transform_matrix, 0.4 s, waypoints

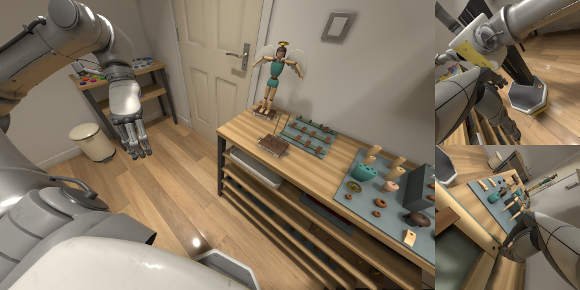R 498 -721 81, 33 -11 -94, 35 94 2, 0, tips 17 40 134, 18 61 135, 7 49 68, -12 46 60. L 306 360 219, 0 0 -100, 71 71 0, 104, tips 9 10 133, 25 -112 135, 6 -113 135, -11 -113 131. Base. Head 24 46. Camera 127 32 501, 63 29 -72, 41 -91 0
right matrix: -0.874 0.354 0.334 0.498 0.337 0.935 -0.109 -0.721 -0.351 0.018 -0.936 0.081; gripper: 0.000; thumb: 0.017 0.040 0.134; index: 0.018 0.061 0.135; middle: 0.007 0.049 0.068; ring: -0.012 0.046 0.060
left matrix: -0.705 0.709 0.003 0.306 0.709 0.705 0.002 0.360 0.000 0.003 -1.000 0.219; gripper: 0.104; thumb: 0.009 0.010 0.133; index: 0.025 -0.112 0.135; middle: 0.006 -0.113 0.135; ring: -0.011 -0.113 0.131
base: 0.000 0.000 0.000
head: 0.421 0.800

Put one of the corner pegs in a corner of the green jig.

right matrix: -0.877 0.346 0.334 0.499 0.330 0.938 -0.105 -0.720 -0.350 0.018 -0.937 0.066; thumb: 0.018 0.049 0.132; index: 0.019 0.052 0.132
left matrix: -0.705 0.709 0.002 0.306 0.709 0.705 0.001 0.360 -0.001 0.002 -1.000 0.219
